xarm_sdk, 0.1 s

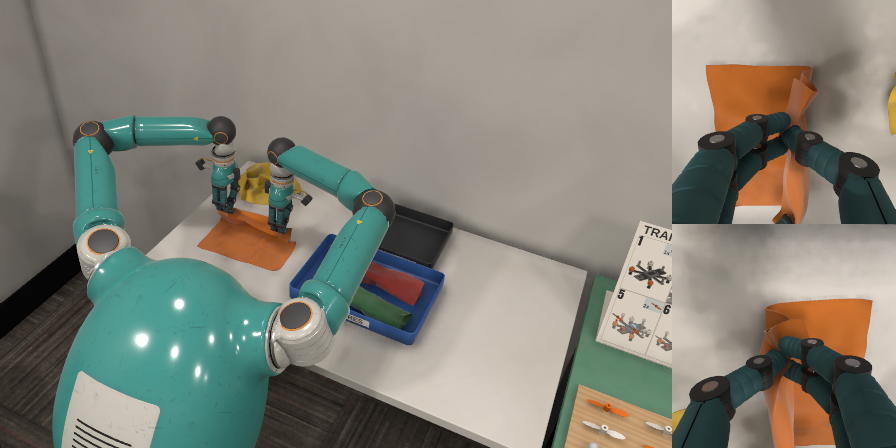R 518 39 68, 0 1 -100, -100 -4 0, 0, tips 0 -6 145, 12 4 146, -12 4 147. L 505 194 86, 0 -2 -100, 100 -1 0, 0, tips 0 7 145, 12 -3 147, -12 -3 146. Base. Camera -632 -590 1163, 71 29 -64, 42 -91 5
right.set_servo_cartesian([518.1, 39.1, 67.9, -180.0, 0.6, -87.7])
right.set_gripper_position(0)
right.move_thumb(0.0, -5.9, 145.1)
right.move_index(11.5, 3.7, 146.4)
right.move_middle(-11.5, 4.3, 147.3)
left.set_servo_cartesian([505.1, 194.1, 86.2, -180.0, 1.1, 89.3])
left.set_gripper_position(0)
left.move_thumb(0.0, 6.7, 145.2)
left.move_index(11.5, -2.9, 146.5)
left.move_middle(-11.5, -3.0, 146.0)
base.move(0.0, 0.0, 0.0)

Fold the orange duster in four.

right.set_servo_cartesian([511.7, 38.7, 62.9, -180.0, 0.6, -87.7])
right.move_thumb(0.0, 19.7, 128.7)
right.move_index(11.5, -15.7, 135.1)
right.move_middle(-11.5, -19.0, 134.3)
left.set_servo_cartesian([495.8, 193.9, 80.2, -179.9, 1.1, 90.1])
left.move_thumb(0.0, -18.8, 129.6)
left.move_index(11.5, 17.6, 135.1)
left.move_middle(-11.5, 15.4, 135.6)
base.move(-0.1, 0.1, 0.0)
